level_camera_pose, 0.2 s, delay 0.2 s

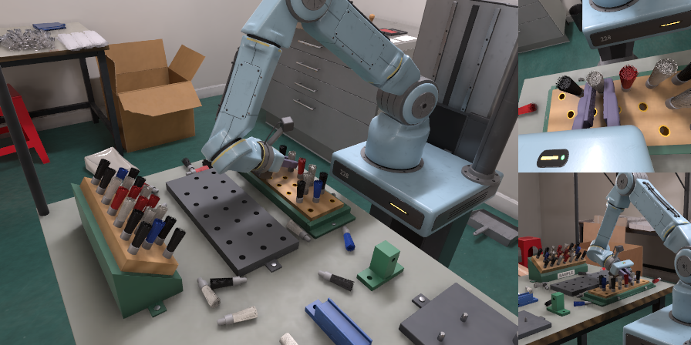R 90 450 760, 74 44 51, 57 -2 -82, 13. Base. Camera 1307, 2 53 85, 100 -3 0
R522613440574544551557498418013 B500500500

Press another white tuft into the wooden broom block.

R522614440574544551557498418000
